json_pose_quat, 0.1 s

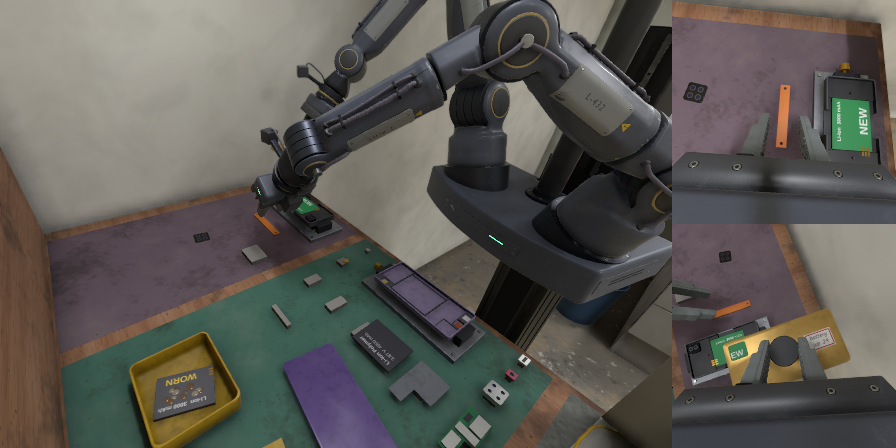R 490 -330 140, 56 0 -83, 0 -100 0, 32. L 596 -184 57, 15 -57 -81, -97 -25 0, 34. Base. Camera 736 410 423, -38 -75 -55, -91 40 9
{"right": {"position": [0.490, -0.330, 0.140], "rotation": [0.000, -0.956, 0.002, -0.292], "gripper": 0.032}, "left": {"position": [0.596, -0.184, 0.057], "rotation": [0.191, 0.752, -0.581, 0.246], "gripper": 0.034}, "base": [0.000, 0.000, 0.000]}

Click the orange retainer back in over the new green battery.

{"right": {"gripper": 0.000}, "left": {"position": [0.598, -0.183, 0.049], "rotation": [0.191, 0.752, -0.580, 0.248]}}
